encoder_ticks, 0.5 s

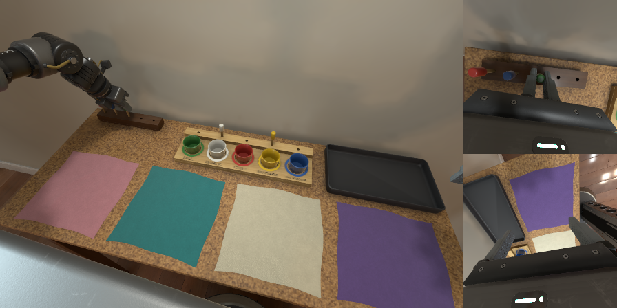R joints 134 50 -121 132 -75 23 -103, 400 -330 1093, 0 0 -100, -100 -1 0, 110. L joints 91 59 -107 69 -50 3 100, 638 565 923, 42 -2 -91, -5 -100 0, 14. Torso joints 757. Base. Head 16 51. Camera 123 21 1447, 61 17 -78, 27 -96 0
3576,2612,671,3551,1193,2309,881,110,3087,2721,827,2829,1475,2079,3182,14,757,0,0,2048,2227,2628

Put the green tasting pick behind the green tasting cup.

3576,2612,671,3551,1193,2309,881,110,3122,2728,838,2843,1431,2078,3182,10,757,0,0,2048,2227,2628
